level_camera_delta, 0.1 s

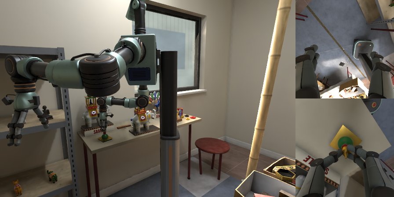R -359 464 1251, 0 100 0, -11 0 -99, 9, tips 0 -14 145, 12 13 146, -12 11 147. L -422 212 558, -1 100 1, 7 -1 100, 126, tips 0 75 145, 12 -74 147, -12 -74 147. Base. Camera 550, 0 17 98, 100 2 0

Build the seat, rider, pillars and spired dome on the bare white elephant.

R503502499500563500491t500515494i500489496m500488496 L500500500 B500500500
